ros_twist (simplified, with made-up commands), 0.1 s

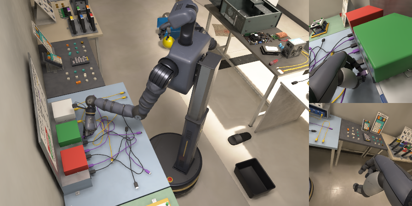R 366 -398 294, -9 18 -98, 90 43 0, 16, tips 15 25 125, 15 69 126, 7 43 74, -10 40 66, -22 39 60. L 436 491 50, 21 34 -92, 78 -62 -5, 0, tips 15 -40 124, 15 -65 125, 7 -45 62, -10 -43 56, -22 -42 50. Base. Camera -358 1142 1423, 30 -61 -74, -87 -49 5

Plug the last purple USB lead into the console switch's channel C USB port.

right_twist: {linear: {x: 0.000, y: 0.000, z: 0.000}, angular: {x: 0.00, y: 0.00, z: 0.00}}
right_gripper: {position: 0.015}
right_thumb: {thumb_x: 0.000, thumb_y: 0.000, thumb_z: 0.000}
right_index: {index_x: 0.000, index_y: 0.000, index_z: 0.000}
right_middle: {middle_x: 0.000, middle_y: 0.000, middle_z: 0.000}
right_ring: {ring_x: 0.000, ring_y: 0.000, ring_z: 0.000}
right_little: {little_x: 0.000, little_y: 0.000, little_z: 0.000}
left_twist: {linear: {x: 0.000, y: 0.000, z: 0.000}, angular: {x: 0.00, y: 0.00, z: 0.00}}
left_gripper: {position: 0.000}
left_thumb: {thumb_x: 0.000, thumb_y: 0.000, thumb_z: 0.000}
left_index: {index_x: 0.000, index_y: 0.000, index_z: 0.000}
left_middle: {middle_x: 0.000, middle_y: 0.000, middle_z: 0.000}
left_ring: {ring_x: 0.000, ring_y: 0.000, ring_z: 0.000}
left_little: {little_x: 0.000, little_y: 0.000, little_z: 0.000}
cmd_vel: {linear: {x: 0.000, y: 0.000}, angular: {z: 0.00}}
